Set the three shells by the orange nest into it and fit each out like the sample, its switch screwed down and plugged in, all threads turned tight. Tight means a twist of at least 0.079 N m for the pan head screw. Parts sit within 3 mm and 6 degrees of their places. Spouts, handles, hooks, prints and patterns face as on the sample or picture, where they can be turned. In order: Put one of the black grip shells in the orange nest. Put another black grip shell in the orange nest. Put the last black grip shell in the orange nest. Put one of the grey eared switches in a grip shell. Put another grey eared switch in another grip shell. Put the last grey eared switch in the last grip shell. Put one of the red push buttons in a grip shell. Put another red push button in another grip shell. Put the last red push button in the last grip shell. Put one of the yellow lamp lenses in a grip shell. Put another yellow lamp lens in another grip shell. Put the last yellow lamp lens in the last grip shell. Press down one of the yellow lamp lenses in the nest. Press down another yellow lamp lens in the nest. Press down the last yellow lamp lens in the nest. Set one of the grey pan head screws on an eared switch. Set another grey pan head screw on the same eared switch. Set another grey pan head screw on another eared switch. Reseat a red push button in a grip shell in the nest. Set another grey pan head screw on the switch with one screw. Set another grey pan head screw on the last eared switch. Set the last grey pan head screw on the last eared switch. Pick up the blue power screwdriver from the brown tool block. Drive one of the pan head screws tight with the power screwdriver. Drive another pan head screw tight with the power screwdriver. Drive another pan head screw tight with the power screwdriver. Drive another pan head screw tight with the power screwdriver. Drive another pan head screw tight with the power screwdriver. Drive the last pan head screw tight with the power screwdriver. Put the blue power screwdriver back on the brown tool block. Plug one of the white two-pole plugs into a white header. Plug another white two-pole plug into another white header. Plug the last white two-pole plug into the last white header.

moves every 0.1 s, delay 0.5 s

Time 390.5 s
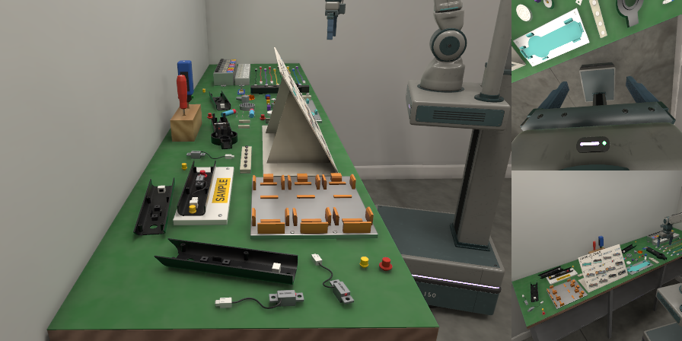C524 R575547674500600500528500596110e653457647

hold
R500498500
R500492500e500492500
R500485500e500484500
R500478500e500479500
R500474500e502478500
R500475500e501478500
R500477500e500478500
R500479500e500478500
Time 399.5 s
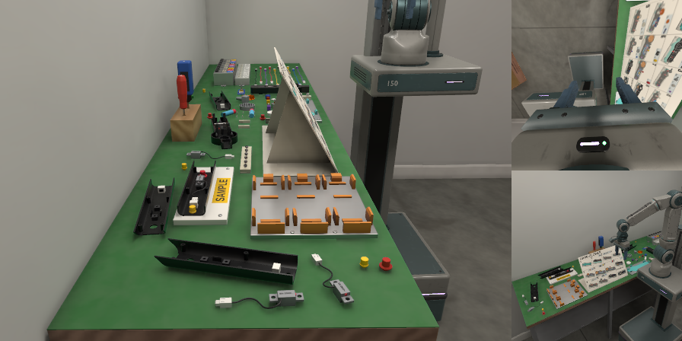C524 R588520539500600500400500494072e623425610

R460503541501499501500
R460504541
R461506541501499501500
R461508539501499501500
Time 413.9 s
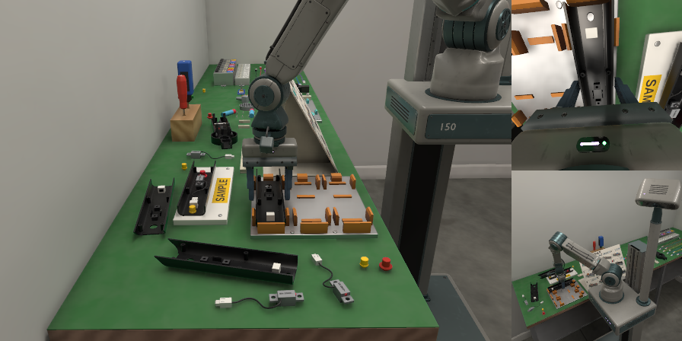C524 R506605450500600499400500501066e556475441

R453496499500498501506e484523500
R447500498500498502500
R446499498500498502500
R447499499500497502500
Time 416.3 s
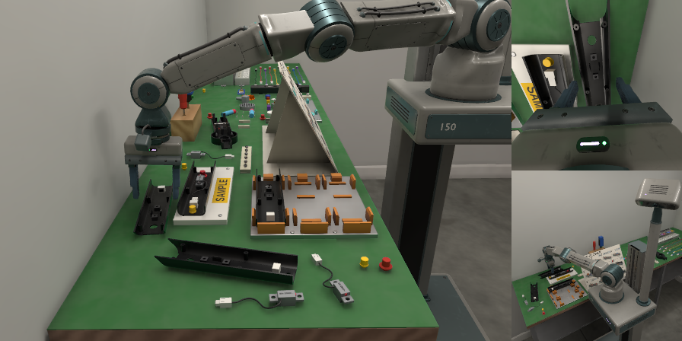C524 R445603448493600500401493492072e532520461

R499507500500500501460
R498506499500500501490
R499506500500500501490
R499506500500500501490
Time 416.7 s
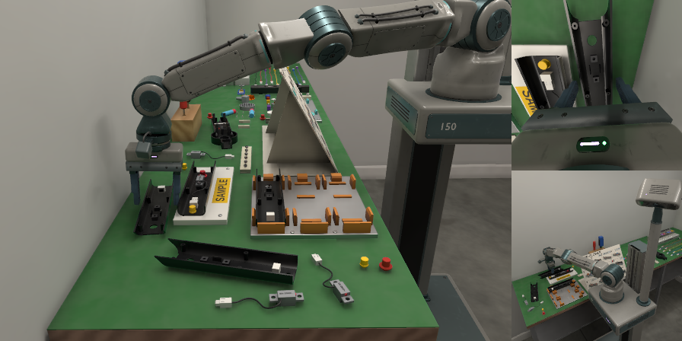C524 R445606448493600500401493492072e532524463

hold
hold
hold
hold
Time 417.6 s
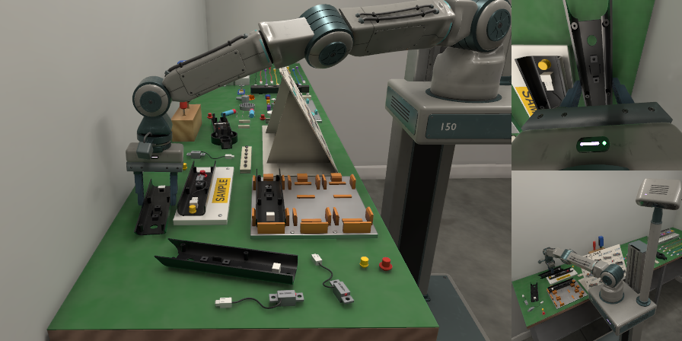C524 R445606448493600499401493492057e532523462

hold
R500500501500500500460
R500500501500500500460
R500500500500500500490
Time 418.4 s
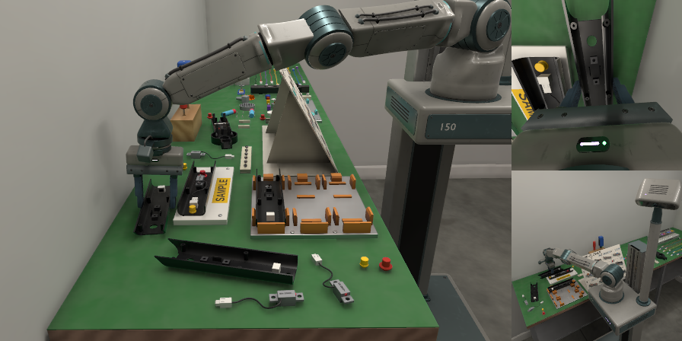C524 R444608448492600499401492492058e532523462

hold
hold
R500492500
R500484500
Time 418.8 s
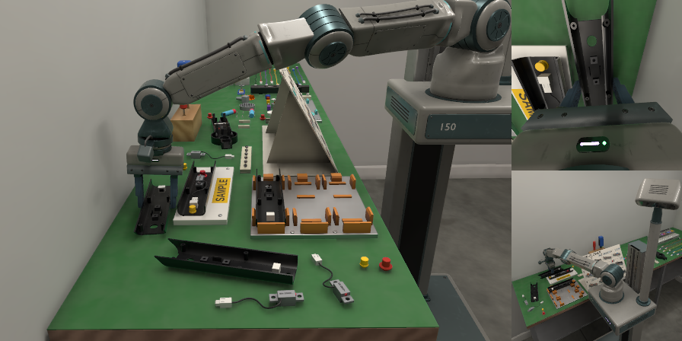C524 R445608448492600499401492492057e532522461

R501475499500501500500e502481493
R503473500500503499500e505479492
R506475500500507500500
R509482501500510500500
R512489501500514500500
R515494501500517500500
R517497501500519500500
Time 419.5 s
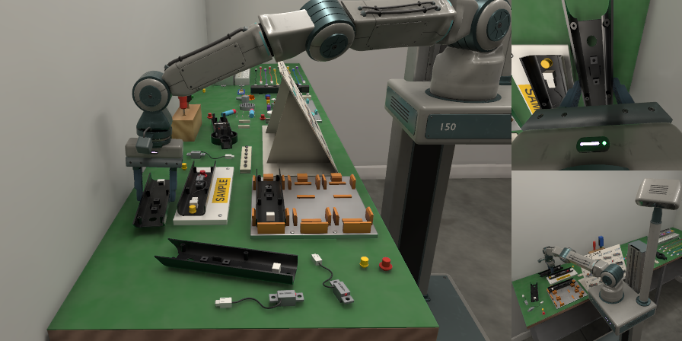C524 R445602448492600499401492493057e533518460

R518498501500520500500
R518500501500521499500
R517500501501520499500
R518500501501520500500
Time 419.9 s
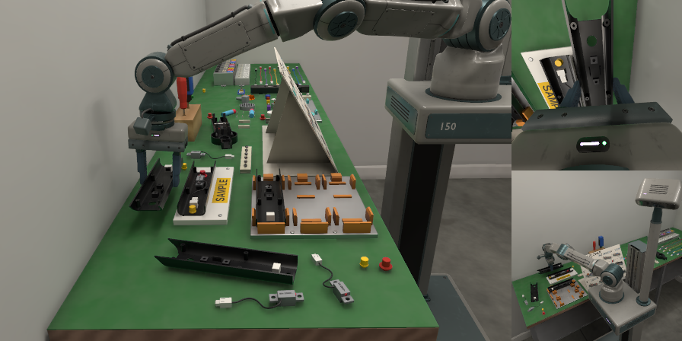C524 R448594448492600500401492507057e536507455

R518499500500520500500e513492484
R518500501500520500500
R518500501500520500500
R518500501500520500500
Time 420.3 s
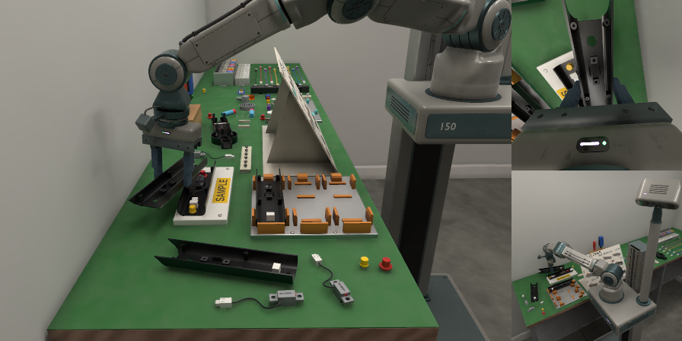C524 R456593448493600502407492535057e540500448

R518499501500520500500
R518499501500520499500
R518500500500520499500
R518500501500520500500
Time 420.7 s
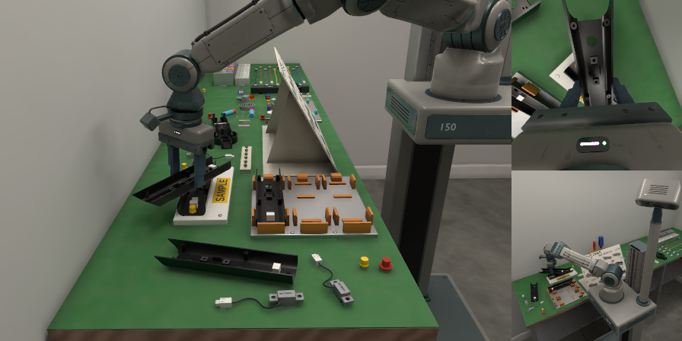C524 R463594449494600504421492560057e545496442

R518500501500520500500
R518499500500520500500
R518499500500521500500e511499488
R518500500500520500500
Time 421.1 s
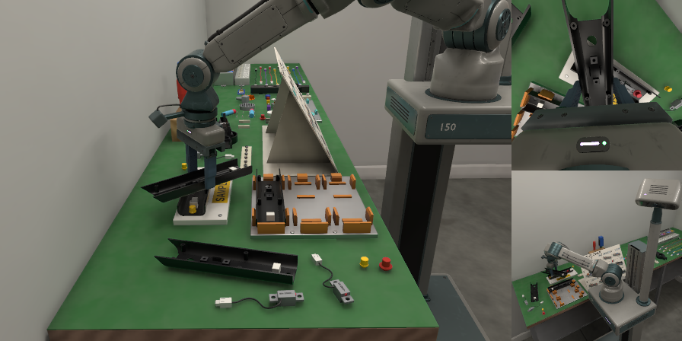C524 R470593449495600506442492581057e550493437

R518500501500520500500
R518499501500520500500
R518500501500520499500
R518500501500520499500
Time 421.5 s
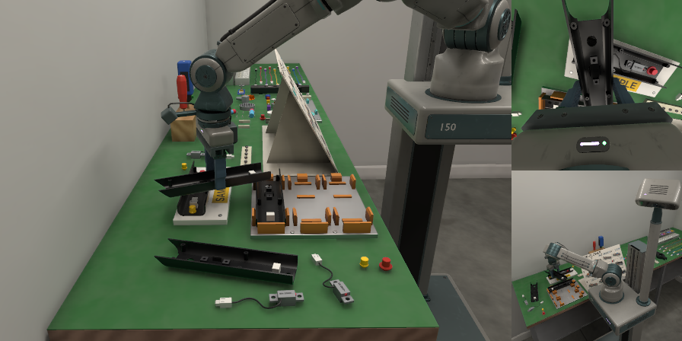C524 R478594449497600507468493594057e554491433

R518500500500520500500
R518500500500520500500e513499490
R518500500500520500500
R518500501501520500500
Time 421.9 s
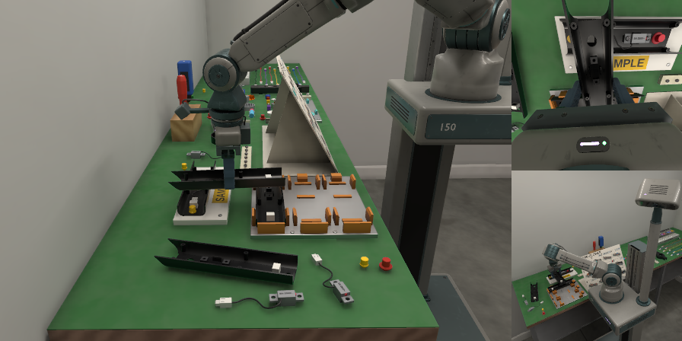C524 R486593449499600507497493600057e559489429

R518499501500520500500
R518499501500521500500
R518499500500521500500
R518500500500520500500
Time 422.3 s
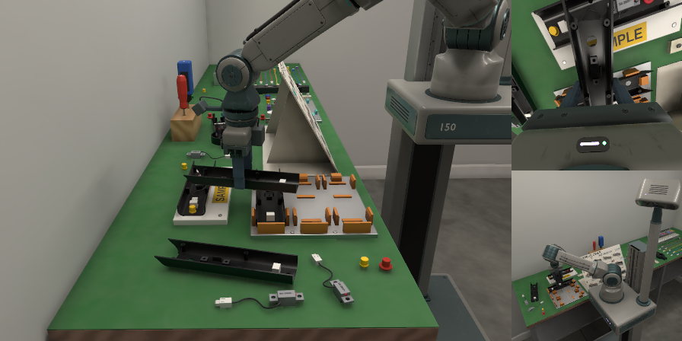C524 R493593449502600507526493596057e563488425

R518500500500520500500
R518500501500520500500e511500492
R518500500500520499500
R518500500500520500500
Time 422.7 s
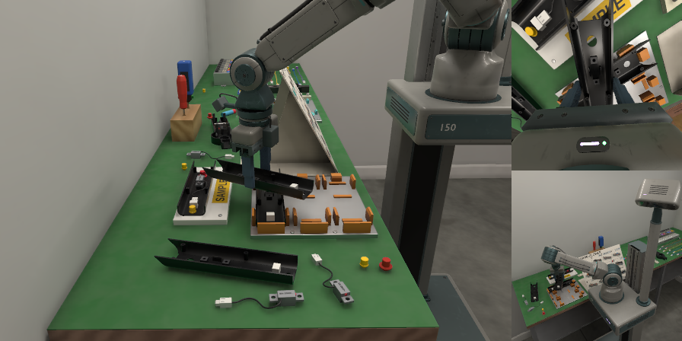C524 R501593449504600506554493584057e568487422

R518500500500520500500
R518500500500520500500
R517500500500520500500
R517500500500520500500e511499495
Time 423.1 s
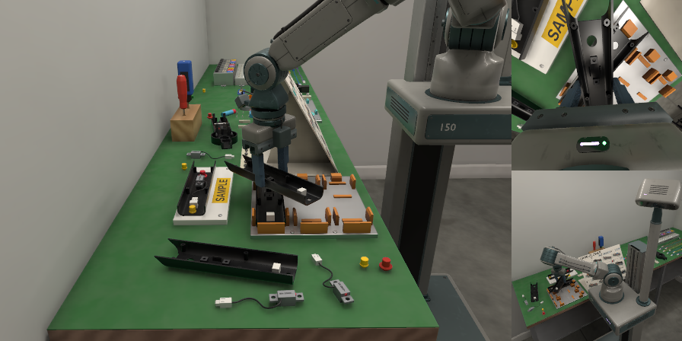C524 R508593449505600505576493564057e573486419

R518499500500520500500e512499495
R518500500500520500500e512498495
R517501500500519500500e510498496
R511506501500513500500e504502497
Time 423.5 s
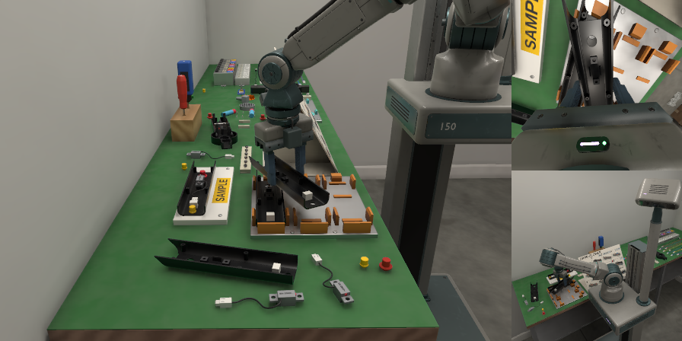C524 R516593449507600503592493539057e577485417

R506510500500507500500e499506498
R502508500e498505499
Re499502500
R500500501
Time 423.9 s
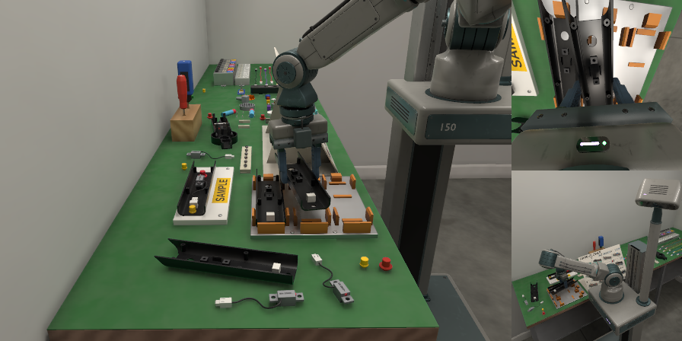C524 R523594449507600501599493511057e582484415

hold
R500501500
R501503501499500499500
R501507502
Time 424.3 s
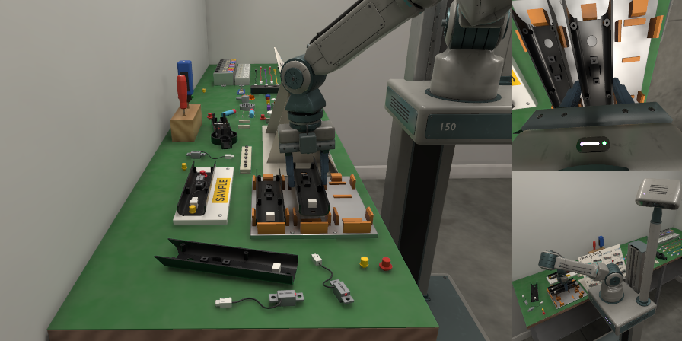C524 R526597449507600500600493498057e583485414

R500510502
R500511501
R500511500
R500510500
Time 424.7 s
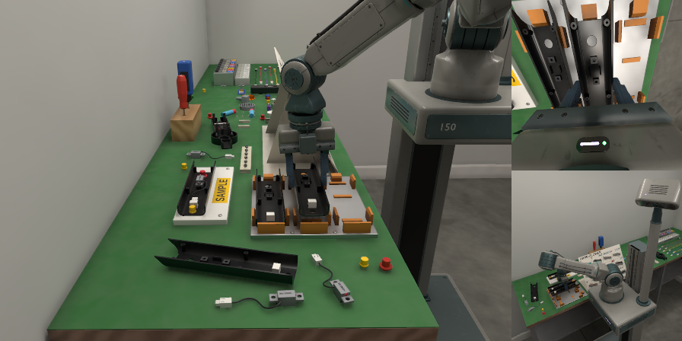C524 R526597449507600500600493498057e583485414

R501510500
R500508500
R500504500
hold
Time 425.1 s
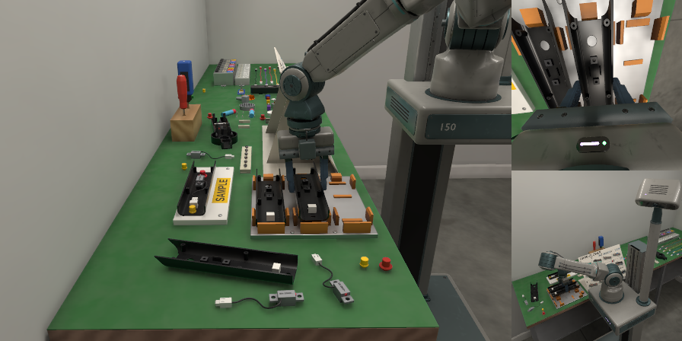C524 R527600450508600500600492498057e580487414

hold
R500502500499500500510
R500502500499500500508
hold
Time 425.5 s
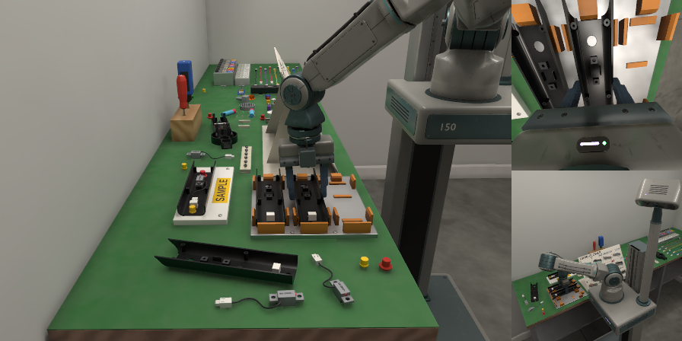C524 R527604450508600500600492498057e579490414

R500500500
R500498500
R500496500
R500492500e505497498
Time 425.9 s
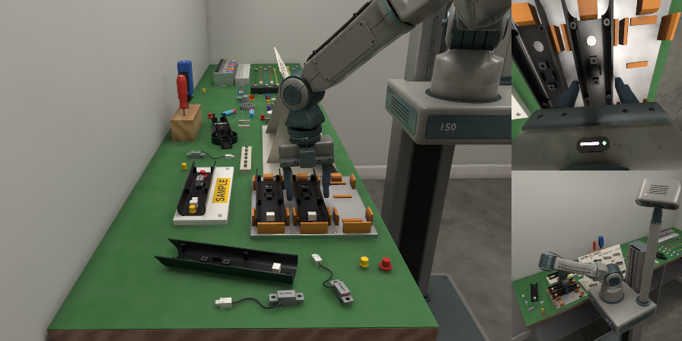C524 R527605450508600499600492498066e578490414

R500487500
R498483498501498500500
R495480493500495500500
R491484487500491501500
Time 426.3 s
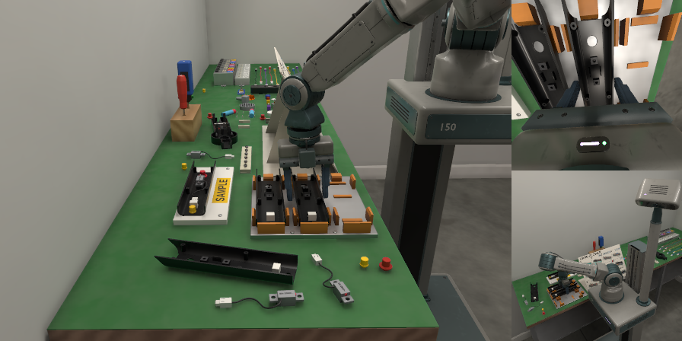C524 R527605450508600499600492498065e578490414

R485492480500486501500
R482498475500482501500
R480500473500481501500
R481501473500481501500e499510497
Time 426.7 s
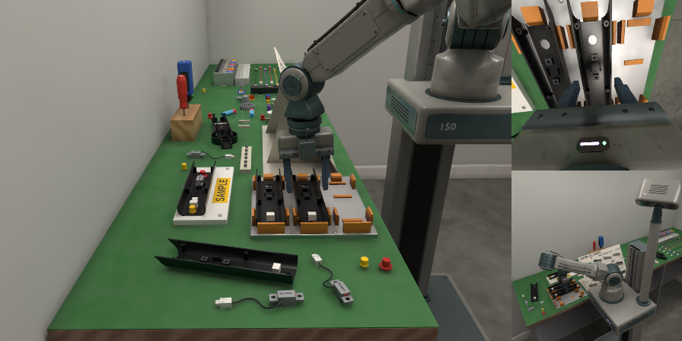C524 R526599449508600499600492500065e580487414

R481501473500481501500e498511497
R480500473499481501506e497509498
R480500473499481501500
R480500473499481501500
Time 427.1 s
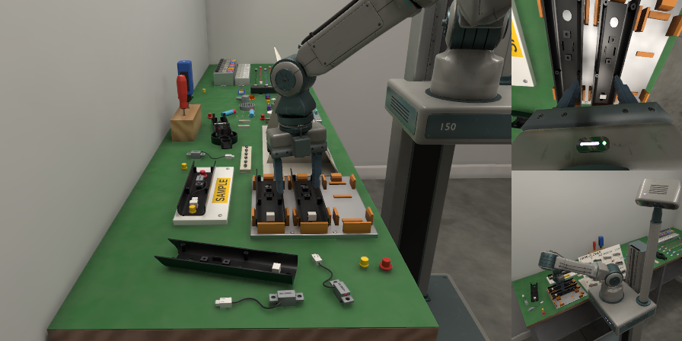C524 R520595441507600501598493521065e582486414

R480500473499481501500
R480500473499481501500
R481501474499481501500
R481501473499481501500
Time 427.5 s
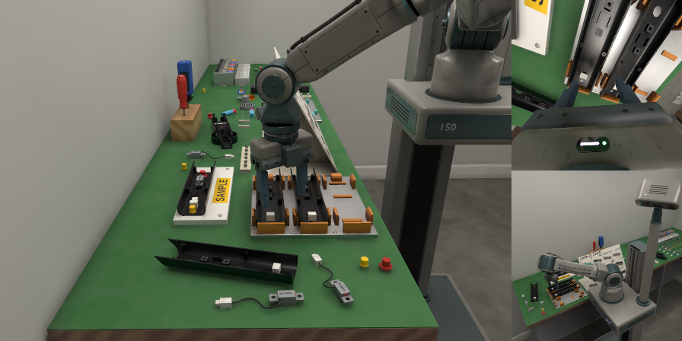C524 R511596429505600502588495547071e581490413

R481500473499481501500
R480500473499481501500
R481500473499481501500
R481501473499481501500e486518504
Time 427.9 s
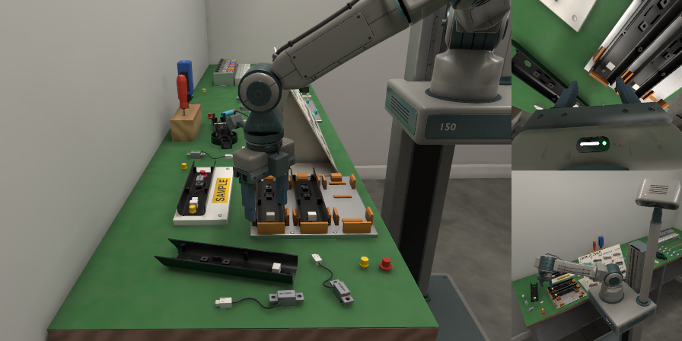C524 R502596418503600502572496570071e577493413

R481500473498481501500
R484504479499484501500
R490508487499491500500
R496510494499496500500
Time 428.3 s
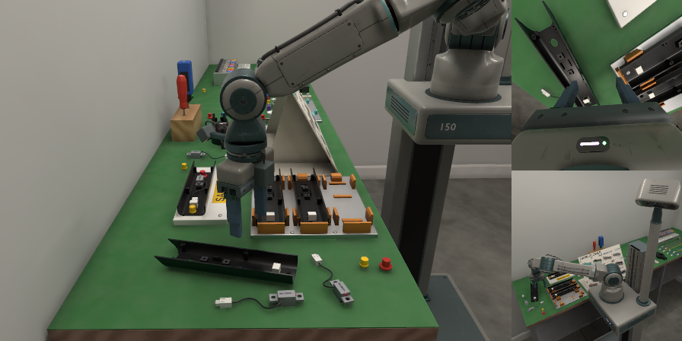C524 R494596407502600502550498587071e572498415

hold
hold
hold
hold
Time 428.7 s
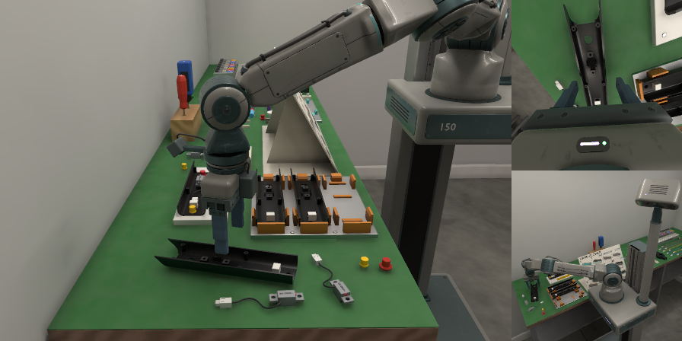C524 R487597397500600501527499596071e566505417

R500506500
R500512500
R500516500
R500516500
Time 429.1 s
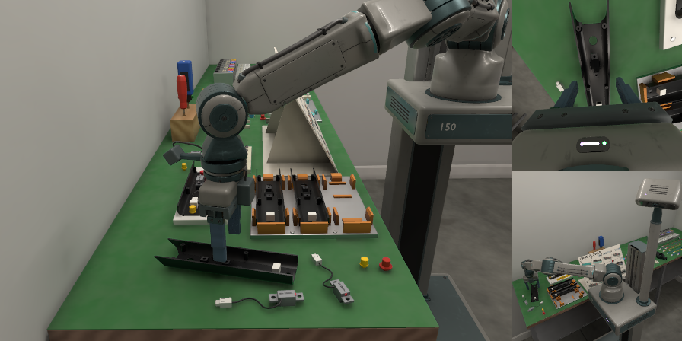C524 R486599397500600500525500597071e565508418

R501514500
R501511500
R500506500
R500502500
hold
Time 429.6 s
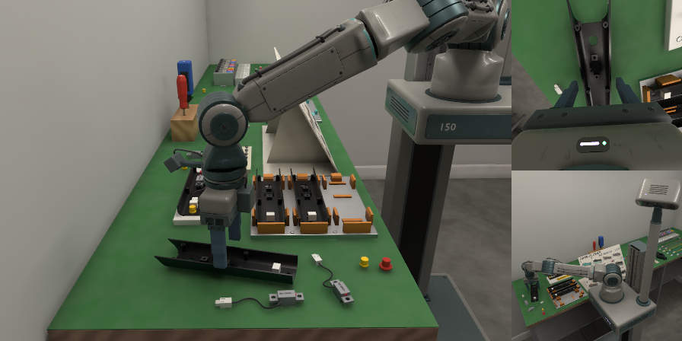C524 R486603396500600500525500597071e564510418

R500500500500500500460
R500500500500500500460
R500500500500500500460
R500500500500500500490
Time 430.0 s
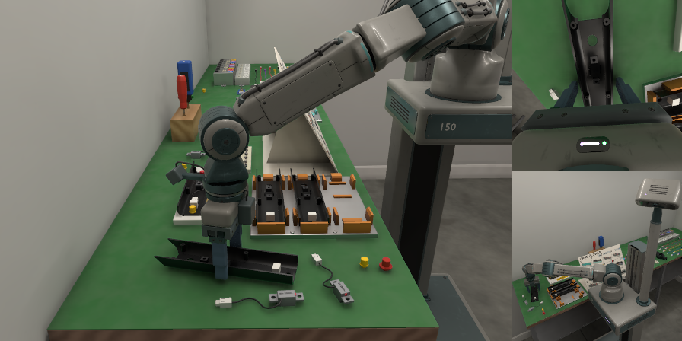C524 R486608396500600500525500597071e563513419

R500500500500500500490
R500500500500500500490
hold
hold
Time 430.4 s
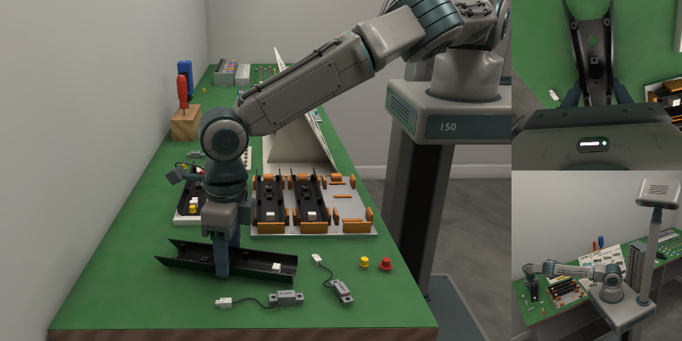C524 R486608396500600500525500597057e563513419

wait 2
R500492500
R501484500
R503476502500501500500
R505474505500503500500e512481495
R509476508500506500500e514481493
R514482512500509500500e516479493
R519489518500513500500
R523493522501516500500
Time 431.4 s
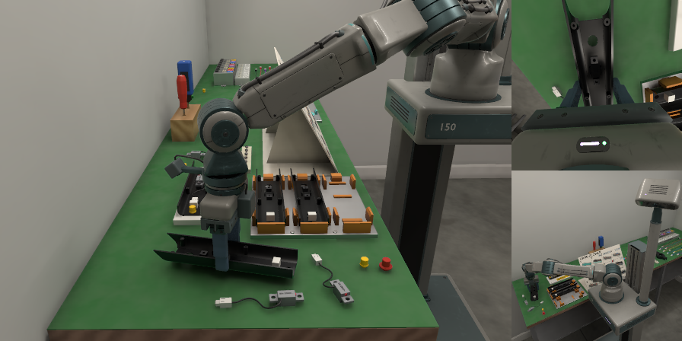C524 R486604396500600500525500597057e564511418

R527496525501517500500
R529498525500518500500
R530500526500519500500
R529500527501519499500
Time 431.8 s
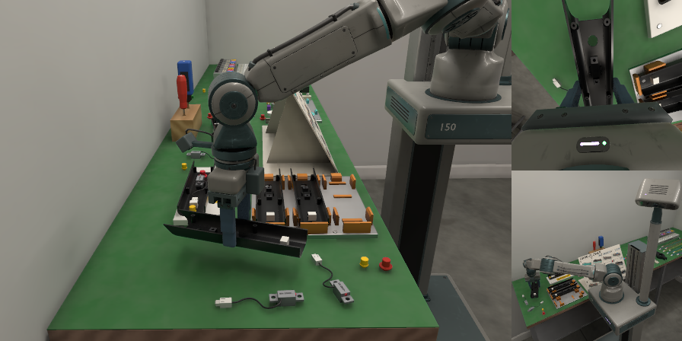C524 R491595400500600500535500594057e569502416

R529500527501519499500
R529499527500519500500e519487497
R530500527500519500500
R530500526500519500500
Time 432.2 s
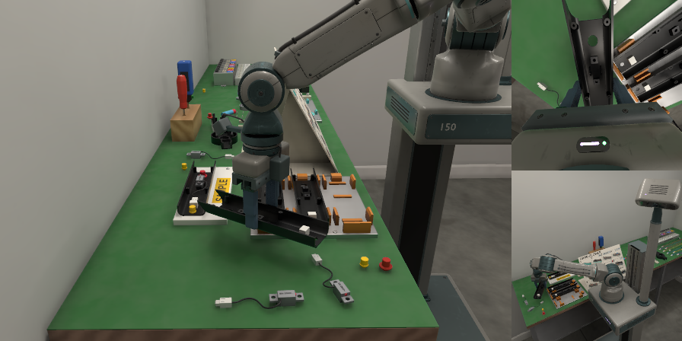C524 R503594410499600500558501582057e578493413

R529500527500518500500
R529499527500518500500
R529499527501519499500
R529500526501519499500e512492500
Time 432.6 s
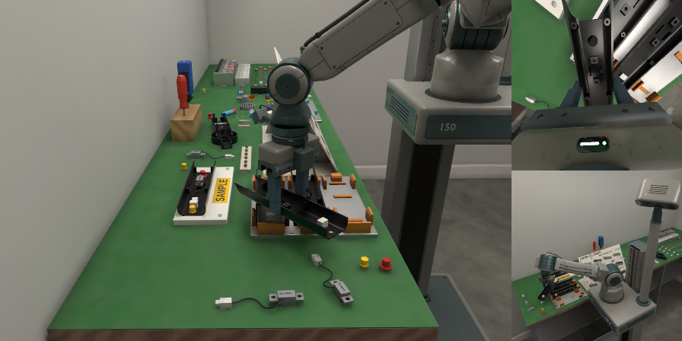C524 R515594422500600500578500563057e586486412

R529500526500519500500e512492500
R530500526500519500500
R529500527500518500500
R527502524500517500500
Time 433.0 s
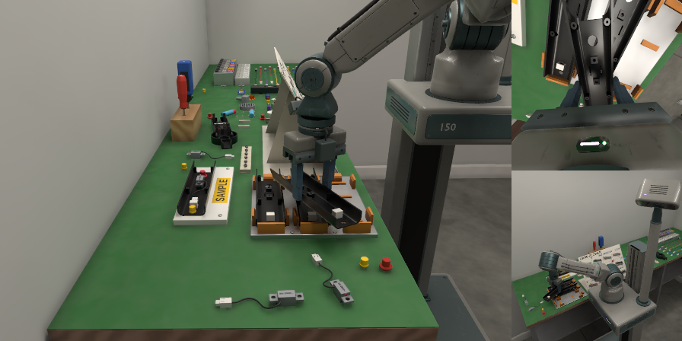C524 R528594433500600500592500539057e592480412

R518506516500512500500
R509510508
R502508503501501499500
hold
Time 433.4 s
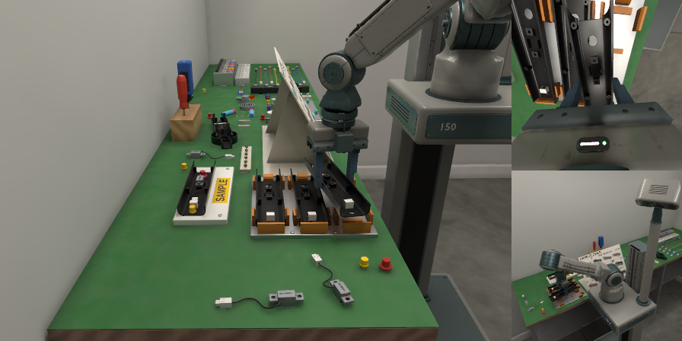C524 R541594443500600500599500512057e597476412

R500500500
hold
hold
R500503500499500501500
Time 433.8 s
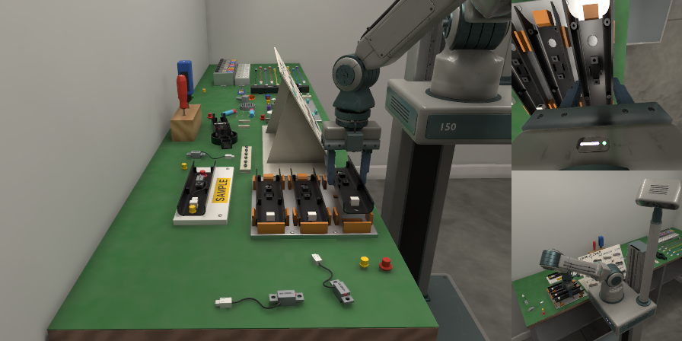C524 R547597449500600500600500498057e597475413

R500507501
R500510501499500501500
R500511500
R500511500e498512495
R500510500
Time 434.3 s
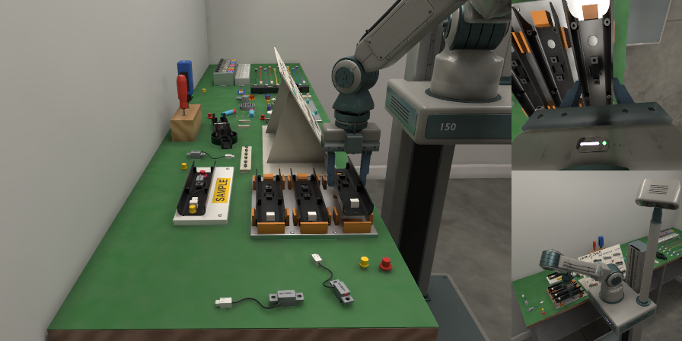C524 R547597449500600501600500498057e597476412

R500509500
R500508500
hold
hold
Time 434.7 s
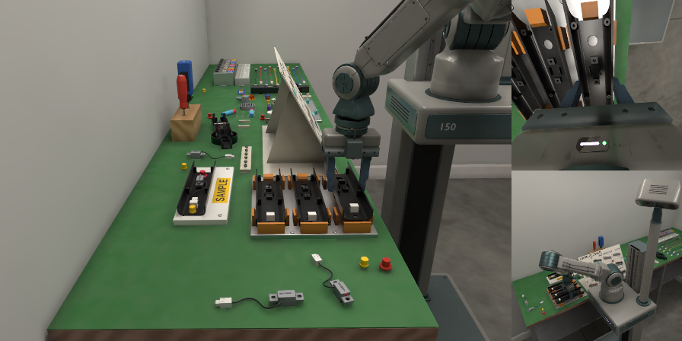C524 R547601449499600499600501498057e595479412

R500502499500500500510
R500503499500500500509
R500502500
hold
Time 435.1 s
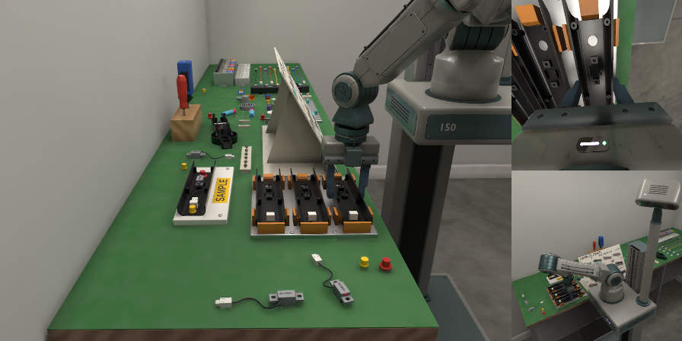C524 R547604449499600499600501498057e594483410

hold
R500497500
R500494500
R500489500
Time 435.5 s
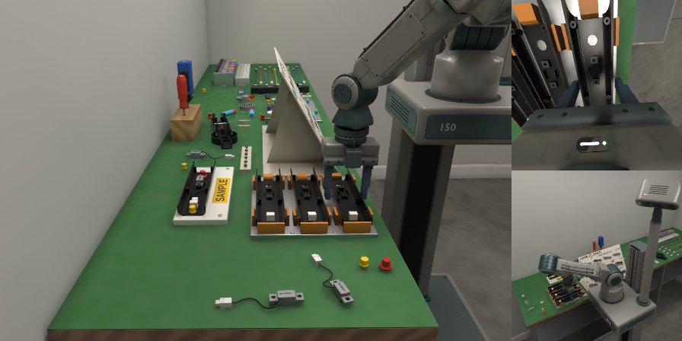C524 R547605449500600500600500498066e593483410

R499484498
R498482489500499500500
R496483477500498500500
R493490462500496500500e520496496
